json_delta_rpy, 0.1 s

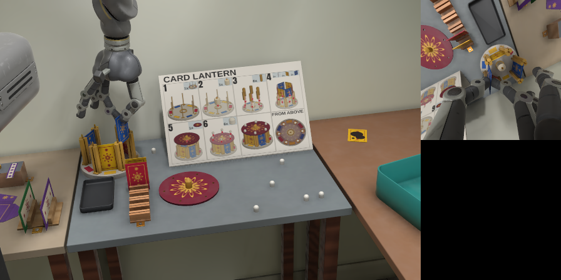R 654 -45 156, 3 11 -99, 28 95 11, 0, tips 0 -12 175, 30 95 176, 0 8 177, -30 94 176. Camera -506 -407 688, 88 11 -46, 9 -99 -6

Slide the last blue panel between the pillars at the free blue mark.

{"arm": {"position": {"x": -0.8, "y": -0.8, "z": -13.3}, "rotation": {"roll": 4.2, "pitch": -0.7, "yaw": 0.0}}}
